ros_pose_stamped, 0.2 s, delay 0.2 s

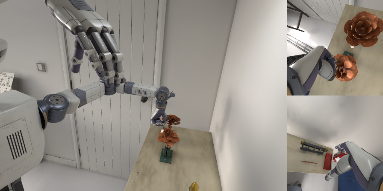R 484 76 1526, 0 0 -100, 100 0 0, 96, tips 15 -12 123, 21 106 124, 4 106 125, -13 107 122, -28 104 102. L 396 685 1038, 55 -13 -83, 81 -19 56, 0, tips 21 -44 80, 16 -53 126, 6 -44 74, -10 -40 66, -22 -39 60. Base. Camera 736 -167 1620, -46 80 -38, 86 51 4
right_pose: {position: {x: 0.4836, y: 0.0764, z: 1.5259}, orientation: {x: -0.707, y: -0.707, z: 0.000, w: 0.000}}
right_gripper: {position: 0.0960}
right_thumb: {thumb_x: 0.0149, thumb_y: -0.0120, thumb_z: 0.1231}
right_index: {index_x: 0.0211, index_y: 0.1057, index_z: 0.1242}
right_middle: {middle_x: 0.0039, middle_y: 0.1063, middle_z: 0.1253}
right_ring: {ring_x: -0.0126, ring_y: 0.1067, ring_z: 0.1216}
right_little: {little_x: -0.0282, little_y: 0.1044, little_z: 0.1022}
left_pose: {position: {x: 0.3963, y: 0.6846, z: 1.0381}, orientation: {x: 0.749, y: 0.595, z: 0.181, w: 0.231}}
left_gripper: {position: 0.0000}
left_thumb: {thumb_x: 0.0211, thumb_y: -0.0439, thumb_z: 0.0803}
left_index: {index_x: 0.0164, index_y: -0.0525, index_z: 0.1259}
left_middle: {middle_x: 0.0060, middle_y: -0.0436, middle_z: 0.0744}
left_ring: {ring_x: -0.0101, ring_y: -0.0404, ring_z: 0.0659}
left_little: {little_x: -0.0222, little_y: -0.0393, little_z: 0.0597}
base: {forward: 0.0000, left: 0.0000, turn_left: 0.000}

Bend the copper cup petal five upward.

right_pose: {position: {x: 0.4829, y: 0.0761, z: 1.5262}, orientation: {x: -0.707, y: -0.707, z: 0.000, w: 0.000}}
left_pose: {position: {x: 0.3893, y: 0.7086, z: 1.0306}, orientation: {x: 0.793, y: 0.549, z: 0.147, w: 0.217}}
left_thumb: {thumb_x: 0.0210, thumb_y: -0.0445, thumb_z: 0.0807}
left_index: {index_x: 0.0180, index_y: -0.0431, index_z: 0.1229}
left_middle: {middle_x: 0.0061, middle_y: -0.0434, middle_z: 0.0747}
left_ring: {ring_x: -0.0101, ring_y: -0.0404, ring_z: 0.0658}
left_little: {little_x: -0.0221, little_y: -0.0393, little_z: 0.0596}
base: {forward: -0.0001, left: -0.0001, turn_left: 0.000}
